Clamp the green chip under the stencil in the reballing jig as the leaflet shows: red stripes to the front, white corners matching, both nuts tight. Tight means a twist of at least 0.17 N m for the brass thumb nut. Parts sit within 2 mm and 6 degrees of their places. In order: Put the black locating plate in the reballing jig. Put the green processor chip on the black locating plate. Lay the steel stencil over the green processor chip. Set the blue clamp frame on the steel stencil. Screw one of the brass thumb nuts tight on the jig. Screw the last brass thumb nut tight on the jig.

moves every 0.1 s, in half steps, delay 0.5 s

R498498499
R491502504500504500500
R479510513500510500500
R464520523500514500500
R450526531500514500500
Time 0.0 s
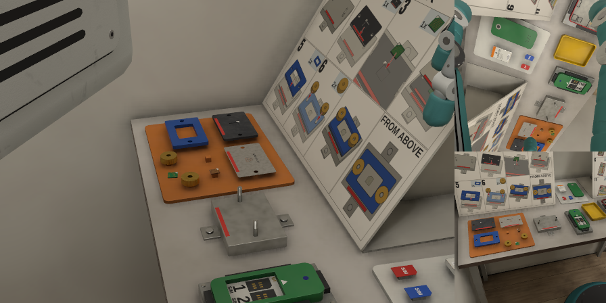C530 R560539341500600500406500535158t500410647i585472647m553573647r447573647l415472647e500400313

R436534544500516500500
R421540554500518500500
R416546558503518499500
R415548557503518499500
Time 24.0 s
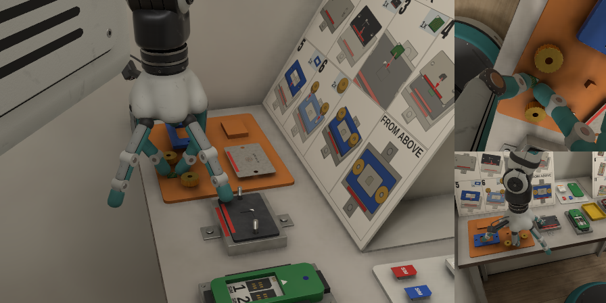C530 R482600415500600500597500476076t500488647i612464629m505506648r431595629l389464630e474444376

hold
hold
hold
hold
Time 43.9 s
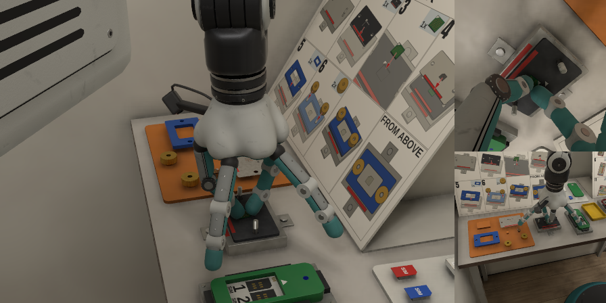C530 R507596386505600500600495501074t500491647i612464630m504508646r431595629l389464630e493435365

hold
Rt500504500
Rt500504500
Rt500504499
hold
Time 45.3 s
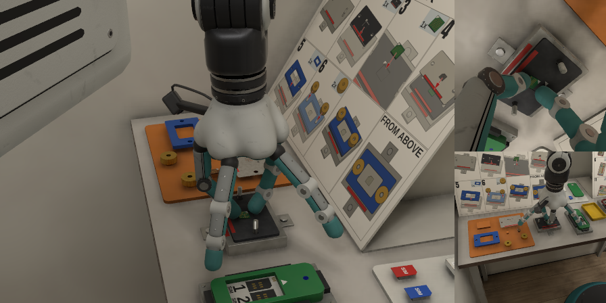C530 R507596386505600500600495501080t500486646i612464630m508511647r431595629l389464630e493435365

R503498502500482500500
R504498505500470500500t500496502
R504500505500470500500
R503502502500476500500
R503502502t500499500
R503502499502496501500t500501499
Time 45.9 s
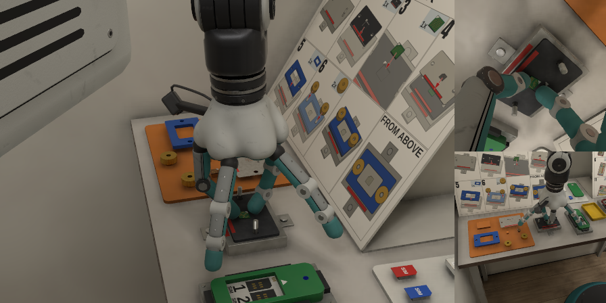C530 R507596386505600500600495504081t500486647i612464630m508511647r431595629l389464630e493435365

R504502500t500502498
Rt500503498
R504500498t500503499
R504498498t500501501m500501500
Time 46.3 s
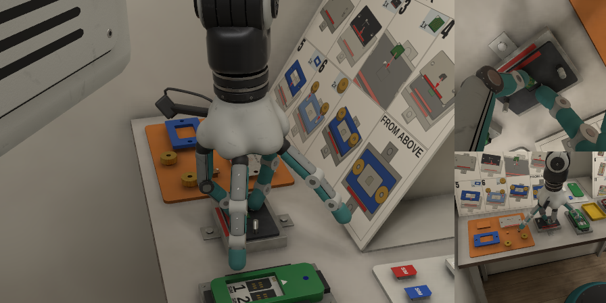C530 R507596388504600501597496524082t500484648i612464630m508511647r431595629l389464630e494435365

Rt500499501
R503498499t500498501
R504498498t500497501
R504500498
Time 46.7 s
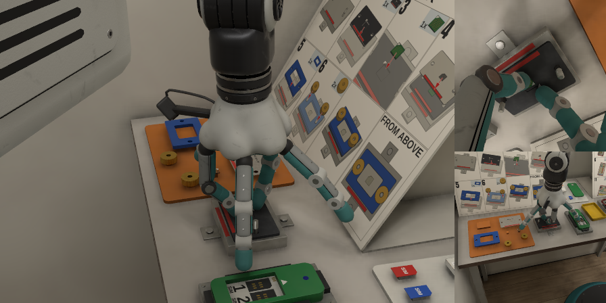C530 R508597388504600501597496524080t500487645i612464630m508511647r431595629l389464630e494435365

R503500499t500498501
R504500500
hold
R505500498t500500501
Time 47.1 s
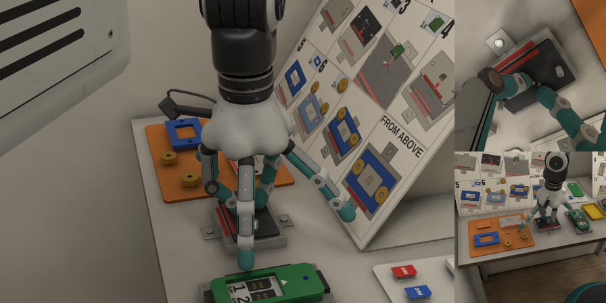C530 R509597388504600501597496524081t500487646i612464630m508512647r431595629l389464630e495435364

hold
R504502500t500502500
R503502499t500502499
R503500499t500502498
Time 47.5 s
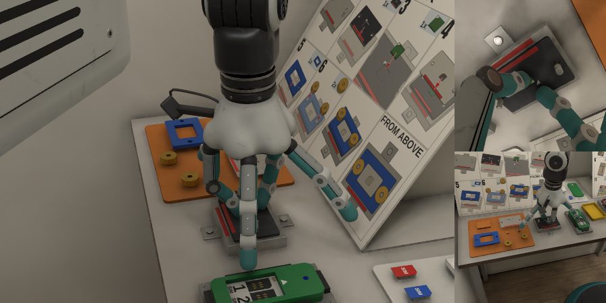C530 R509596388504600501597496524082t500485647i612464630m508512647r431595629l389464630e495435364

R503498499t500502497
R503494499
R501486498500500500500
R499480497499500502500t500504499
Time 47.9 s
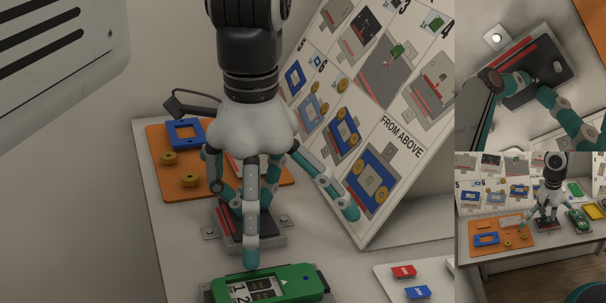C530 R510596388504600501597496525082t500485648i612464630m508512647r431595629l389464630e495435364

R497476494500500504500
R496474491499500506500t500500502
R495476493t500498502
R496484495499500502500t500498501
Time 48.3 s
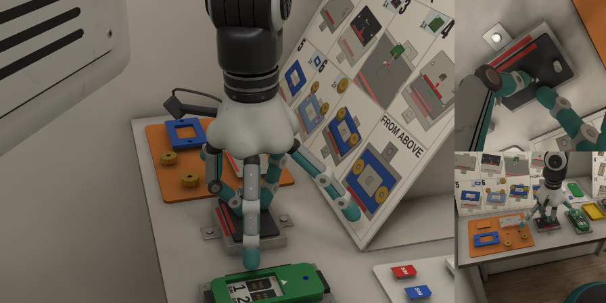C530 R510596388504600501597496524082t500485646i612464630m508512647r431595629l389464630e495434364

R498492496
R499496497
hold
hold
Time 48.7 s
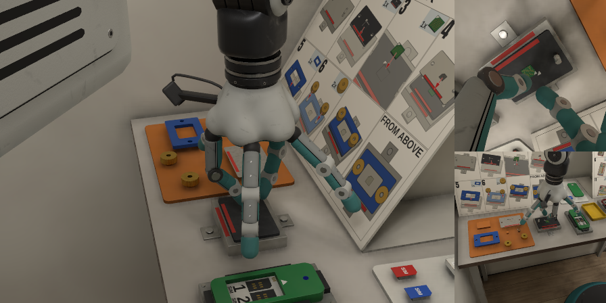C530 R509591387501600500597499524080t500488646i612464630m508512647r431595629l389464630e495431362

Rt500491499m504505500r501499500
Rr508490509
Rt500492498m504505500r508490509
Rt500489500m504505500r508489509
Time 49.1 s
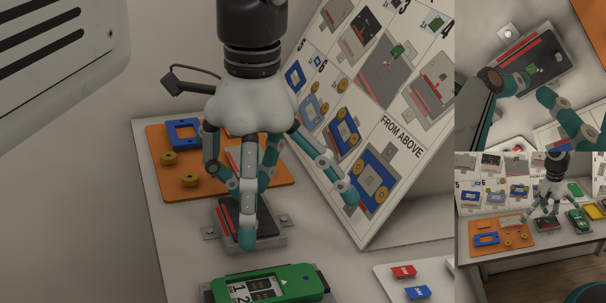C530 R509589387500600500597500524081t500486647i612464630m508512647r431595629l389464630e494429361

Rt500487501m504505500r508489508
Rt500485501m504505499r508488507
Rt500485501m504505499r509488507
Rm504506500r509488506
Rm505507501r509488505
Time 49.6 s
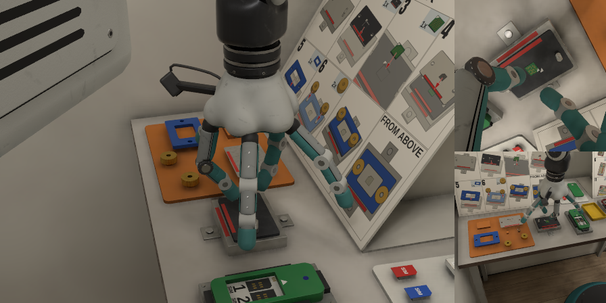C530 R509589387500600500597500524084t500477645i612464630m512517647r437586637l389464630e494429361

Rm505507501r509488504
Rm505507501r509487504
Rm505507500r509487503
R500498500m505507500r509488502
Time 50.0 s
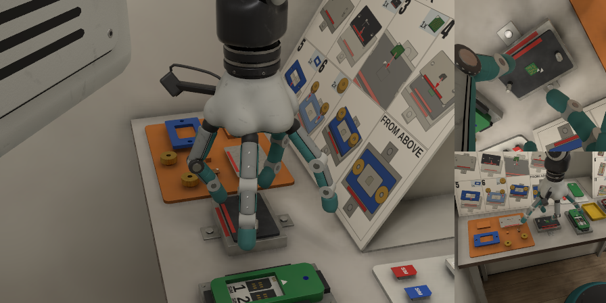C530 R509589387500600500597500524090t500458646i612464630m516522646r447573645l389464630e494429361

R500498512
R503500527r504495500
R502502545r503496499
R502502558
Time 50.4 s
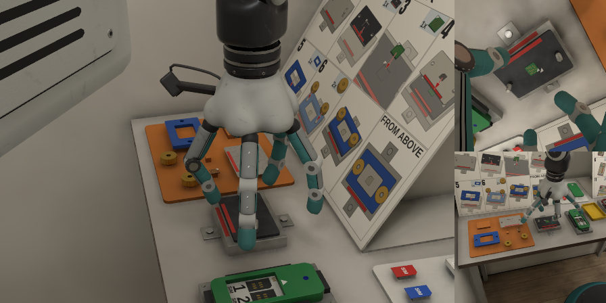C530 R509589387500600500597500524087t500455647i612464630m522530647r458558651l389464630e494429361

R502500577r502497499
R504500590r502497499
R503502589r502497499
R503502580r502497499
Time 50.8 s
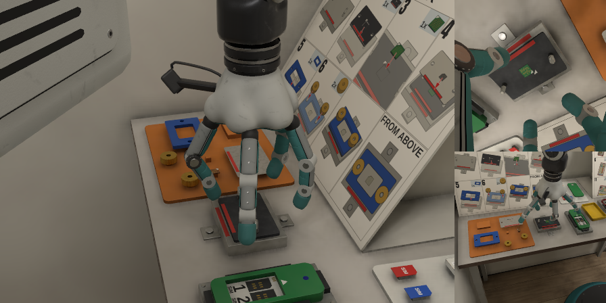C530 R509590391500600500597500524083t500455647i612464630m526536647r465548652l389464630e493431363

R502500561r502497499
R502500545r502497499
R502498533r502497498
R502498522r502497498
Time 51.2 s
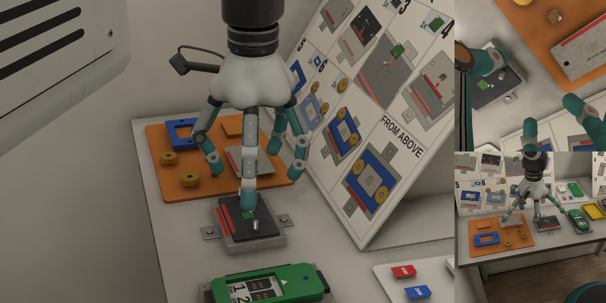C530 R509590406500600500597500525080t500455647i612464630m526536647r468544651l389464630e491435366

R501498510r502497498
hold
R501498498
hold
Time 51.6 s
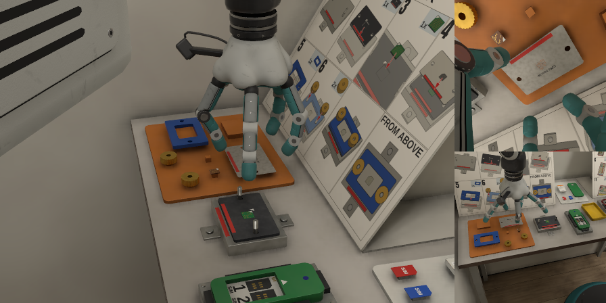C530 R510591422500600500597500524077t500455647i612464630m526536647r471540649l389464630e489443371

R501502498
R501512498
R501524498
R501528498
R502526497
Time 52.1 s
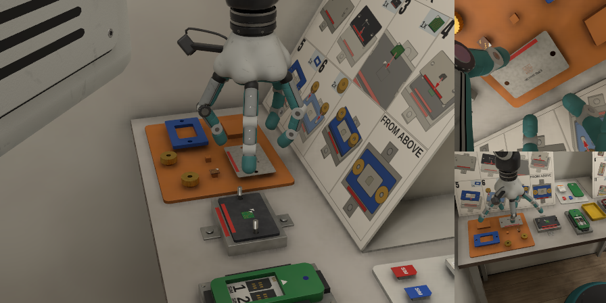C530 R510591424500600500597500524074t500455647i612464630m526536647r473537647l389464630e489443371

R501518498502498501500
R501512498
R501506498500500500500
hold
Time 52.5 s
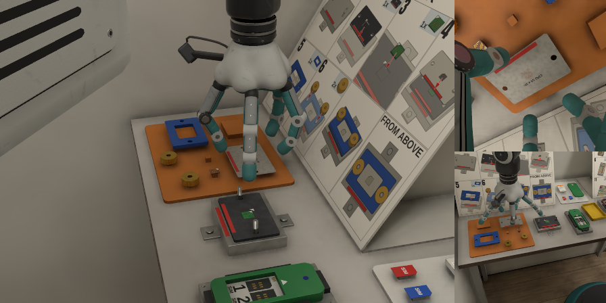C530 R510595424500600500597500524074t500455647i612464630m526536647r473537647l389464630e489447373

R499498497
hold
hold
hold
